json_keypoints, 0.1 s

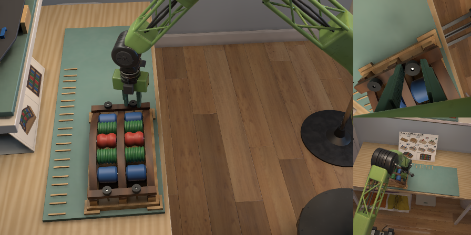R 925 -49 857, 0 0 -100, -100 1 0, 33. Base. Camera 646 1050 2001, 8 -68 -73, -99 -13 1
{"arm": {"points": [925.8, -49.2, 976.7, 951.8, -49.4, 856.6, 898.7, -48.9, 856.8]}, "base": [0.0, 0.0, 0.000]}

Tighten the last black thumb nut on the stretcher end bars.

{"arm": {"points": [925.6, -49.1, 976.4, 951.4, -45.9, 856.3, 898.7, -52.3, 856.6]}, "base": [0.1, 0.1, 0.000]}
